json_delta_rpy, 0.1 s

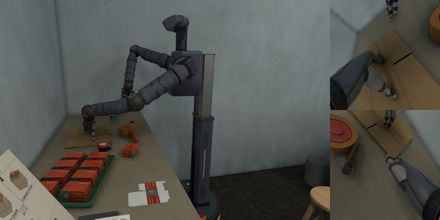R 424 -208 875, -27 -11 -96, 88 37 -29, 28, tips 55 104 74, 26 141 101, 5 153 102, -18 145 98, -39 120 89. L 612 45 823, 1 -7 -100, -19 98 -7, 96, tips 15 14 122, 21 -106 124, 4 -106 125, -13 -107 122, -28 -104 102. Base. Camera 352 1392 1320, -14 -96 -25, -99 14 1

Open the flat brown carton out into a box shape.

{"left": {"position": {"x": 1.2, "y": -6.1, "z": -0.1}, "grip": 0.97}}
